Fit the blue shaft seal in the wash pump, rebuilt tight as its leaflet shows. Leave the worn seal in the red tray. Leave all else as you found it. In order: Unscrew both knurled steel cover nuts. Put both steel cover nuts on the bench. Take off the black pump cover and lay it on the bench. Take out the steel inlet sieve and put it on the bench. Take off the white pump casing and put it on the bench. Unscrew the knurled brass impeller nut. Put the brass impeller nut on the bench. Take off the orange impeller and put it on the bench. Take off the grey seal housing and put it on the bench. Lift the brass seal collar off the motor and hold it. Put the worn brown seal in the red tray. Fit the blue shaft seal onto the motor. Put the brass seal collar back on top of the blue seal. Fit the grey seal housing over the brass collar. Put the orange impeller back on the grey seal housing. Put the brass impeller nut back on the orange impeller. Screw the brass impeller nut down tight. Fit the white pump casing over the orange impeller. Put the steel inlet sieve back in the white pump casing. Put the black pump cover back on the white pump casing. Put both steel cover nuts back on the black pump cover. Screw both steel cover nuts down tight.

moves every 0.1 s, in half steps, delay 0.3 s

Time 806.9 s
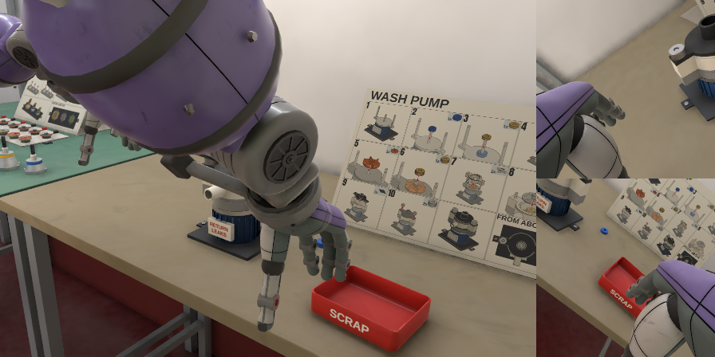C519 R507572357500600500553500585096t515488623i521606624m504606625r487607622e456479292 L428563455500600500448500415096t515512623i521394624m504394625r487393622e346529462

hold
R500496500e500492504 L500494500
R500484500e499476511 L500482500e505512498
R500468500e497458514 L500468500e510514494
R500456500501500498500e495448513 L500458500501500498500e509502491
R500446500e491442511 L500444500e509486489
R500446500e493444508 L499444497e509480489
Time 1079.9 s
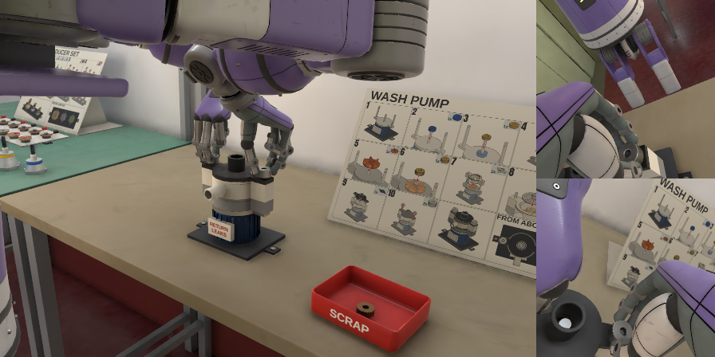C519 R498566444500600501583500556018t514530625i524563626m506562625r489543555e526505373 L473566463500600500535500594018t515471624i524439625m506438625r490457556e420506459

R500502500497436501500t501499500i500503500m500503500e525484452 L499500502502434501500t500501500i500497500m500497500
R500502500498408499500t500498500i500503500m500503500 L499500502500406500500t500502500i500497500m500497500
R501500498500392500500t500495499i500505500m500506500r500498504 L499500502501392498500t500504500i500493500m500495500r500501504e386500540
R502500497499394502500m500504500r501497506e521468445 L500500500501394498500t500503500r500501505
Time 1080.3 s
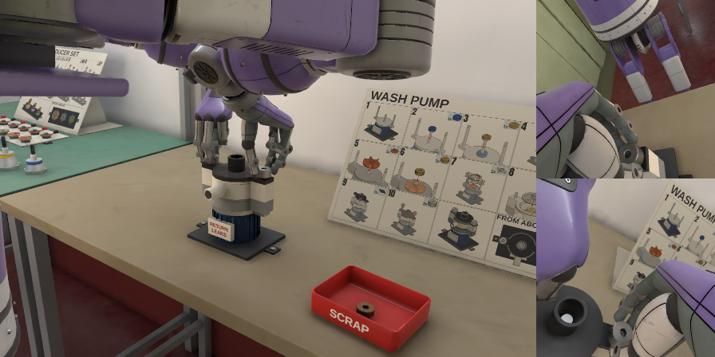C519 R498566445500600500571500570022t514527625i524564626m506564625r489543555e529504367 L473566463499600500516500599022t515474624i524437625m506436625r490457556e413507462

R504498497500406500500t500498499r501497507e512458470 L500498500498406499500t500501500i499497500r500501505
R503498499502424501500r500499506 L500498500499424497500m500499500r500501505
R503502499501430503500t501501500r500500504 L499502502499430497500r500501505
R503500502499434502500 L502498501499432497500m500498500r500501504e450476507
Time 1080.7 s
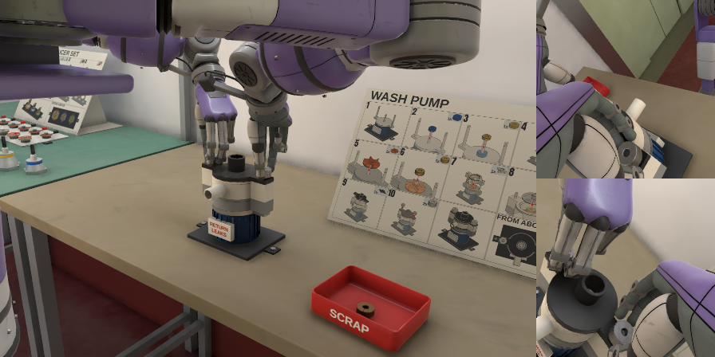C519 R498566444500600499504501600032t514523624i524570626m506569625r490541560e534497357 L473566463499600501445499583031t515477624i524430625m506431625r490458560e391506469

R503498502500434500500r500500501e497506514 L500500500500432500500
R500500500500434500500 L498500499500434500500
R500500500502432501500 L498500499500432500500e481462501
R498500499499432502500 L498500499498432499500e487484499
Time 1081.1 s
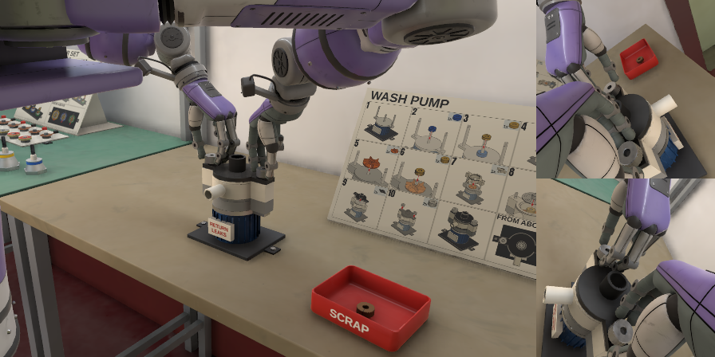C519 R499566445501600499455501589031t515523624i524570626m506569625r490540565e534495358 L473566463500600500411500545031t515476624i523431625m506430625r490460566e381501470

R500500500500430500500 L501498498498432499500e488522498
R497502501500426500500 L500502500500428500500e495542497
R499500502500416500500 L501500503502416501500
R500500500500404500500 L502498501501402498500
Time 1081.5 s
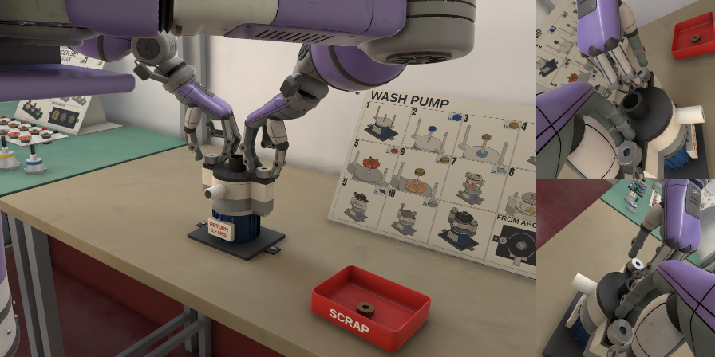C519 R499566444500600500418500557031t515523624i524570626m506569625r490540566e531502364 L473566463499600500400499497031t515476624i523431625m507430625r490460566e377499470

R500502500499396497500e441502593 L502498501501396498500
R500500500499396497500 L502500501502394501500
R499498502499408497500 L502500501502406501500e579518489
R502500501498430499500 L500500500502430501500
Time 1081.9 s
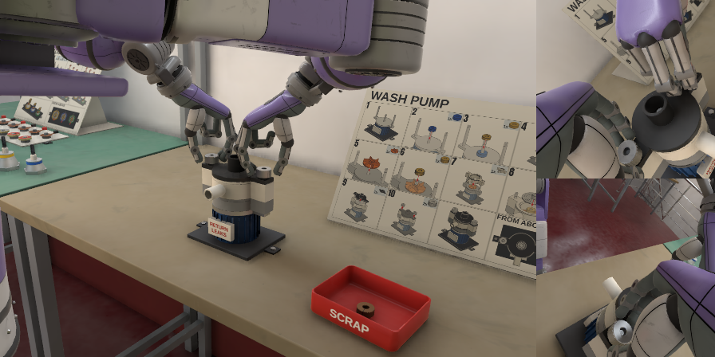C519 R498566444499600500400499497031t515523624i524570626m506569625r490540566e522505380 L473566463500600499421500439031t515476624i523431625m507430625r490460566e383506469

R503500499499460497500 L498500499501462503500
L498502499501486503500
hold
hold
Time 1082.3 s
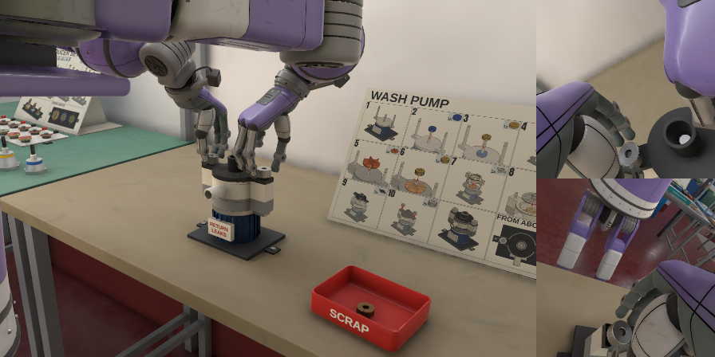C519 R498566445499600500419499441031t515523624i524570626m506569625r490540566e511505392 L473566463501600500469500405031t515476624i523431625m507430625r490460566e395510467

Rt500501500i500496499m500498500 Lt500498500i500502500m500502500
Rt500504500i500493499m500496500 Lt500496500i500505500m500505500
R500500500500502500500i500494500m500496500 L500500500500502500500t500496500i500505500
R500500500500504500500t500504500i500496500m500496500 L500500500500504500500t500496500i500505500m500505500
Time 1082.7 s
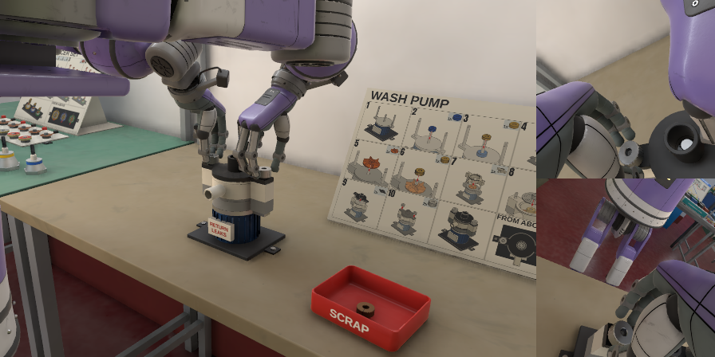C519 R498566444500600500421500439030t515524624i524569626m506569625r490540566e511504392 L473566463500600500472500404030t515476624i523431625m507430625r490460566e396510467

R500500500500506500500t500503500i499496500m500496500 L500500500500506500500t500497500i500501500m500505500
R500500500500510500500t500503500i499500500m500495500 L500500500500510500500t500497500m500505500
R500500500500522500500t500501500i499499500m500499500 L501500498500522500500i500503499m500501499
R502500501500536500500t501507498i499496498m500498498r500500499e526496473 L501500498500536500500t500493498i499506498m500502498r500500498
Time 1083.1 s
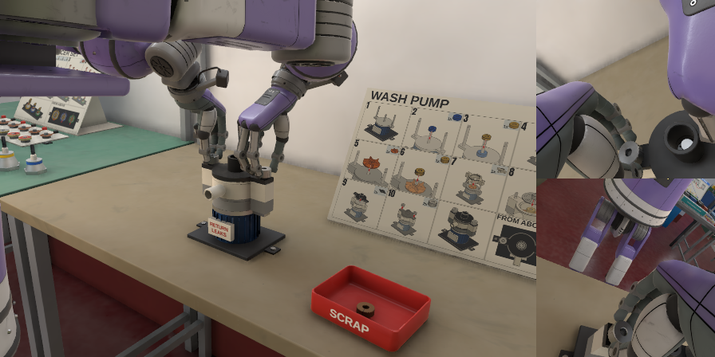C519 R498566444500600500420500440021t515528624i524564625m506565625r490540566e511504392 L473566463500600500470500405022t515472624i524435626m507435625r490460566e395509467

R502500501500566500500t501509497i499494498m500497498r500500497 L500502500500566500500t500491498i499507499m500504498r500500497
R502500501500594500500t502510497 L500502500497594501500m500505499r500500497e425474511
R501500498500608500500i499493499m500496499r500500497 L498500499497606501500t500491498i500506499m500505499r500500497
R500498500502604501500t502511497i499492498m499495498r500500497e560488405 L499502497498604499500t500488497i499507498m499506498r500500497e447468505
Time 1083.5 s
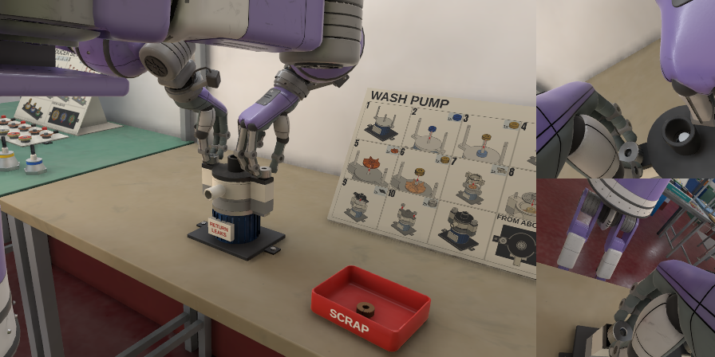C519 R498566445500600500409500458019t515529624i524563625m506563625r490540565e517504386 L473566463500600500452500413019t516470624i523437625m506436625r490460565e389508469

R500498500502596501500 L498502499498596499500t500487496i499508497m499508497r500500497e469462503
R501498498502582501500t502512497i499491497m500494498r500501497 L498500499498582499500t501488496r500500497
R500498500502574501500 L500500500498574499500i499507498r500499497
R502500501502570501500e517460461 L500500500498568499500
